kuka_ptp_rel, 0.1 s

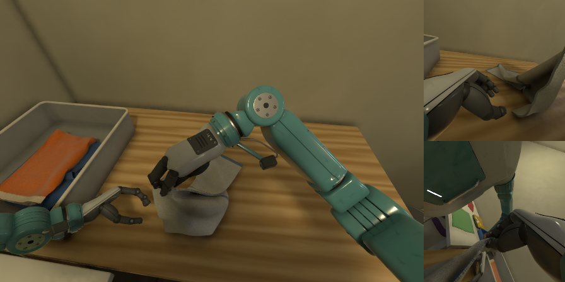R joints 58 7 -49 102 103 -77 -62, 321 111 271, -15 55 -82, -65 58 50, 0, tips 16 39 125, 22 51 126, 5 49 125. L joints 57 83 -104 120 64 15 57, 350 224 76, -2 -82 -57, -100 3 0, 35, tips 15 -22 124, 21 -72 126, 4 -72 125. Torso joints 301. Base. Head 6 46. Camera 151 8 577, 69 7 -72, 10 -99 0

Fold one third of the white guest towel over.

R: PTP_REL {A1 0.45, A2 -0.29, A3 0.11, A4 -0.03, A5 0.06, A6 -0.01, A7 0.51}
L: PTP_REL {A1 -0.01, A2 0.00, A3 0.01, A4 0.02, A5 0.05, A6 -0.01, A7 -0.05}
L: GRIP(35.3)
